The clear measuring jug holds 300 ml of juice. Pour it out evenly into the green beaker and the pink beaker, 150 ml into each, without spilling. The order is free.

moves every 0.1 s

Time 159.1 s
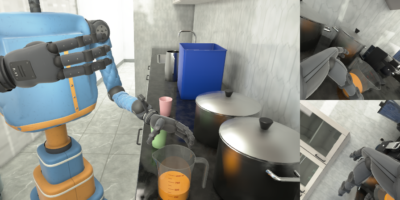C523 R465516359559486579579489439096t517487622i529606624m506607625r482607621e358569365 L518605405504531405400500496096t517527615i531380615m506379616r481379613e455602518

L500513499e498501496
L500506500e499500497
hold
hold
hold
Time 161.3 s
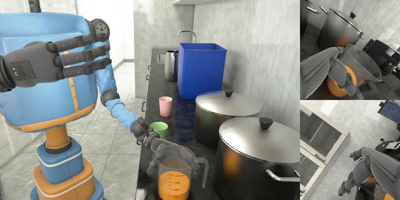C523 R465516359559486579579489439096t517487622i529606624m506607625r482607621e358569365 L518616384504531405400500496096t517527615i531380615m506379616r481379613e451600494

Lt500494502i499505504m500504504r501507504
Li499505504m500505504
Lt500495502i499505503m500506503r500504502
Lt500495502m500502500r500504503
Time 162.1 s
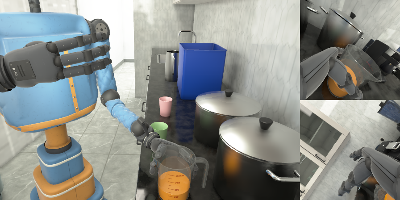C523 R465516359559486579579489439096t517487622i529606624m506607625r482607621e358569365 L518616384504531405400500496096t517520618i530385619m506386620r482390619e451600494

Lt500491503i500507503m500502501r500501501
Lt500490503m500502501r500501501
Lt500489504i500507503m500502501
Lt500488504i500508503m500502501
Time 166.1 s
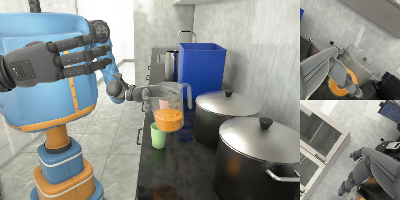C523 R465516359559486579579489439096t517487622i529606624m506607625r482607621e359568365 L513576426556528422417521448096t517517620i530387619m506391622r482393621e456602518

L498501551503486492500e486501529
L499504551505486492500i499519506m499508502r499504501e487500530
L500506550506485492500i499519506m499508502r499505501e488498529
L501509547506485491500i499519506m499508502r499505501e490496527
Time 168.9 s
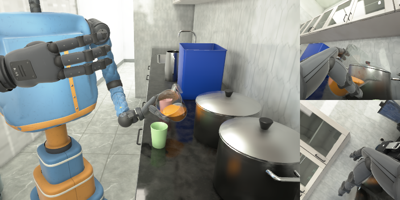C523 R465516360559486579579489439096t517487622i529606624m506607625r482607621e359568365 L524603476596512476475574438096t517517620i530388619m506391622r482393621e449599543

Li501517505m499509501r499505501
Li501517506m499509502r499505501
Li501517506m499510502r499505501
Li501518506m499510502r499505501
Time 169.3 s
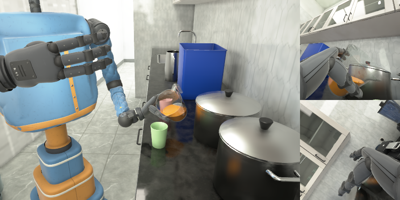C523 R465516360559486579579489439096t517487622i529606624m506607625r482607621e359568365 L524603476596512476475574438096t517517620i530387619m506391623r482393621e449599543

Li501519506m499510502r499506502
Lt499477504i501519506m499510502r499505501
Li501518506m499510502r499505501
Li501518505m499510501r499505501
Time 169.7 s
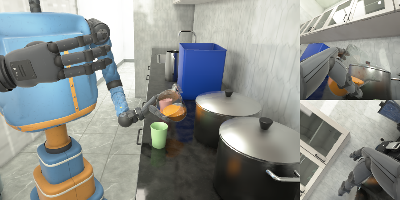C523 R465516360559486579579489439096t517487622i529606624m506607625r482607621e359568365 L524603476596512476475574438096t516517620i530387619m506391623r482393621e449599543

Lt500477504i501518505m499510501r499504501
Li501518505m499510501r499504501
Li501517505m499510501r499504502
Li501517505m499510502r499508502
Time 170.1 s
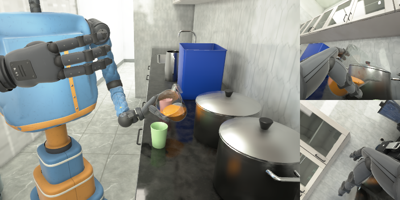C523 R465516360559486579579489439096t517487622i529606624m506607625r482607621e359568365 L524603476596512476475574438096t516517620i530388619m506391622r482392621e449599543

Lt501477504i501517505m499510502r499508502
Li501517505m499510502r499506502
Li501517505m499510502r499505501
Li501517505m499510502r499506502
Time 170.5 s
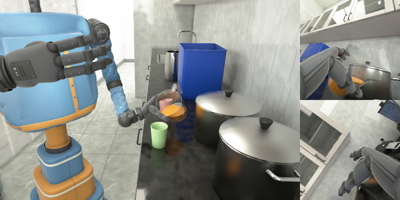C523 R465516360559486579579489439096t517487622i529606624m506607625r482607621e359568365 L524603476596512476475574438096t517517620i530388619m506391623r482393621e449599543

Li501517505m499510502r499506501
Li501517505m499510501r499506502
Li501517505m499510501r498506502
Li501517505m499510501r498506502
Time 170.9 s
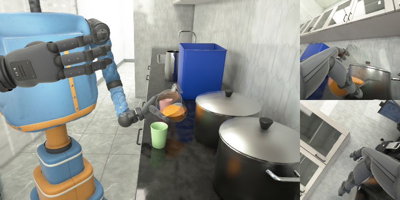C523 R465516360559486579579489439096t517487622i529606624m506607625r482607621e359568365 L524603476596512476475574438096t517517620i530388619m506391622r482393621e449599543

Li501517505m499510502r498506501
Li501517505m499510502r498506501
Li501517505m499510502r498506501
Li501517505m499510502r498505502
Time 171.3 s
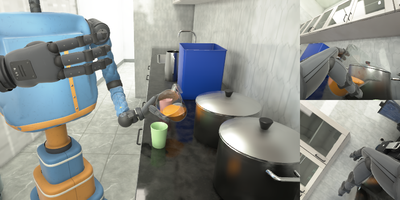C523 R465516360559486579579489439096t517487622i529606624m506607625r482607621e359568365 L524603476596512476475574438096t517517620i530388619m506391623r482393621e449599543

Li501517505m499510502r498505502
Li501517505m499510502r498507502
Li501517505m499511502r498507501
Li501517505m499511502r498506501
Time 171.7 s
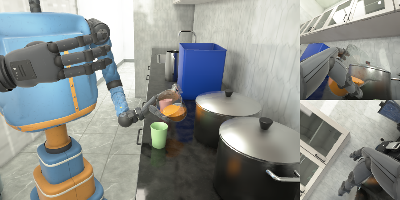C523 R465516360559486579579489439096t517487622i529606624m506607625r482607621e359568365 L524603476596512476475574438096t517517620i530388619m506391623r482393621e449599543

Li501517505m499510501r498506501
Li501517505m499510501r498505502
Li502517505m499510502r498505502
Li502517505m499510502r498506502
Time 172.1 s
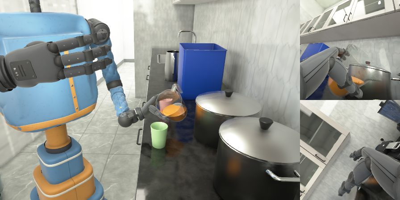C523 R465516360559486579579489439096t517487622i529606624m506607625r482607621e359568365 L524603476596512476475574438096t517517620i530388619m506391623r482393621e449599543

Li502517505m499511502r498507502
Li502517505m499511502r498507501
Li502517505m499511502r498506501
Li502517505m499511502r498506501
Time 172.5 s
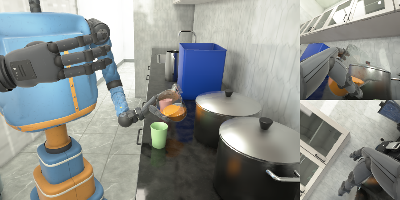C523 R465516360559486579579489439096t517487622i529606624m506607625r482607621e359568365 L524603476596512476475574438096t517517620i530388619m506391623r482393621e449599543

Li502517505m499511502r498505502
Li502517505m499511502r498505502
Li502517505m499511502r498506502
Li502517505m499511502r498507502
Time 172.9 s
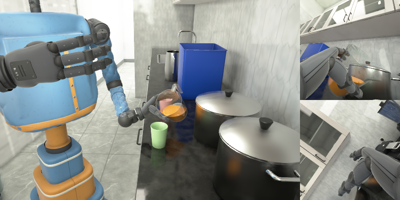C523 R465516360559486579579489439096t517487622i529606624m506607625r482607621e359568365 L524603476596512476475574438096t517517620i530388619m506391623r482393621e449599543

Li502517505m499511502r498507501
Li502517505m499511502r498507501
Li502517505m499511502r498506501
Li502516505m499511502r498505502
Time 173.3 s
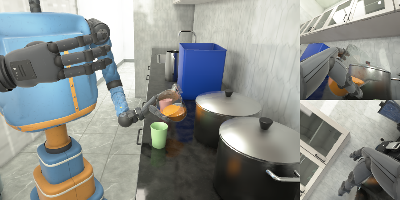C523 R465516360559486579579489439096t517487622i529606624m506607625r482607621e359568365 L524603476596512476475574438096t517517620i530388619m506391623r482393621e449599543

Li502516505m499511502r498505502
Lt500477504i502516505m499511502r498506502
Li502517505m498511502r498507502
Li502517505m498511502r498507502
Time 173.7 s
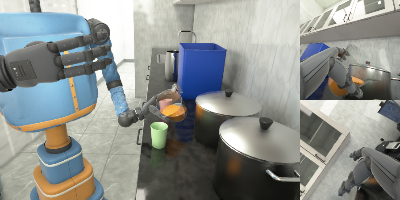C523 R465516360559486579579489439096t517487622i529606624m506607625r482607621e359568365 L524603476596512476475574438096t517517620i530388619m506391623r482393621e449599543

Li502517505m498511502r498507501
Li502516505m498511502r498507501
Li502516505m498511502r498506501
Li502516505m498511502r498506502
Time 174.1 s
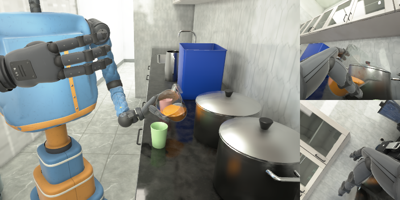C523 R465516360559486579579489439096t517487622i529606624m506607625r482607621e359568365 L524603476596512476475574438096t517517620i530388619m506391623r482393621e449599543

Li502516505m498511502r498505502
Li502516505m498511502r498506502
Li503516505m498511502r498507502
Li503516505m498511502r498507502
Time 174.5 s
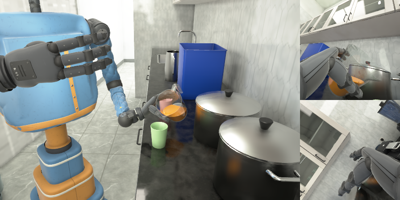C523 R465516360559486579579489439096t517487622i529606624m506607625r482607621e359568365 L524603476596512476475574438096t517517620i530388619m506391623r482393621e449599543

L499498500i503516505m498511502r498507502
L497497499501499499500i503516505m498511502r497507501
L496497498503499499500i503516505m498511501r497507501
L495497498504500498500i503516505m498511501r497507501
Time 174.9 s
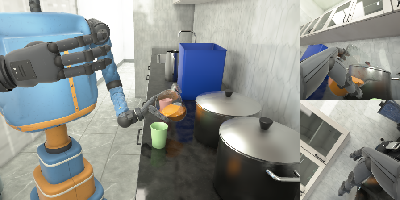C523 R465516359559486579579489439096t517487622i529606624m506607625r482607621e359568365 L523602475597512477476576440096t517517620i530388619m506391623r482393621e449599542

L495497498505500497500i503516505m498511502r497506502
L495496498505500497500t499477504i503516505m498511502r497505502
L495496497506500497500i503516505m498511502r497506502e505499501
L495496497506500497500i503516505m498511502r497507502
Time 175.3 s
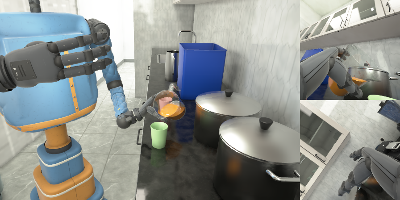C523 R465516360559486579579489439096t517487622i529606624m506607625r482607621e359568365 L521602473597510478480582446096t516517620i530388619m506391623r482393621e449599543

L495496497506500497500i503516505m498511502r497507502
L496497498505500497500t500477504i503516505m498511502r497507502
L498496498505501497500i503516505m498511502r497507502
L499496499505501498500i503516505m498511502r497507502
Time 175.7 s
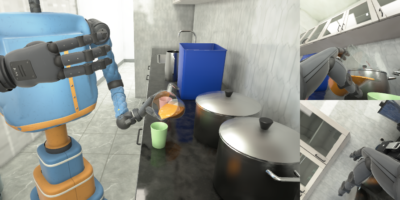C523 R465516360559486579579489439096t517487622i529606624m506607625r482607621e359568365 L520601472597508478483587453096t516517620i530388619m506391623r482393621e450598543

L498495500504500498500i503516505m498511502r497507502
L498495500504500497500i503516505m498511502r497507502
L499495500504500497500i503516505m498511502r497507501
L499496500503500498500i503516505m498511501r497507501
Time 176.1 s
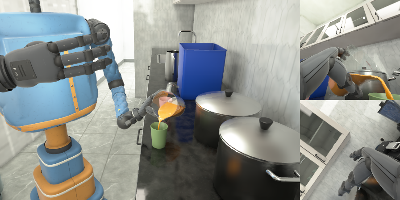C523 R465516360559486579579489439096t517487622i529606624m506607625r482607621e359568365 L520599472598506479486590458096t517517620i530388619m506391623r482393621e451598544

L499496499503500498500i503516505m498511501r497507502
L498496499503500498500i503516505m498511502r497507502
L498496500503500498500i503516505m498511502r497507502
Li503516505m498511502r497507502
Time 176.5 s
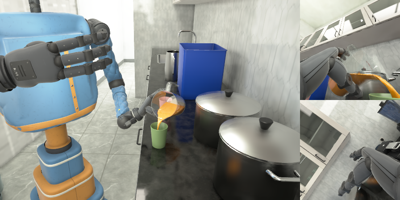C523 R465516359559486579579489439096t517487622i529606624m506607625r482607621e359568365 L520599472598504479488592462096t517517620i530388619m506391623r482393621e452598544

L499497500502500499500i503516505m498511502r497507502
L499496500503500499500i503516505m498511502r497507502
L499496500502500498500i503516505m498511502r497507502
Li503516505m498511502r497507502
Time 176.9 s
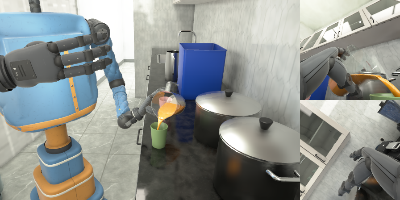C523 R465516360559486579579489439096t517487622i529606624m506607625r482607621e359568365 L520598471598503479490593464096t517517620i530388619m506391623r482393622e452597545

L499498500501500499500i503516505m498511502r497507502
Li503516505m498511501r497507502
L499497500i504516505m498511501r497507502
Li504516505m498511502r497507501
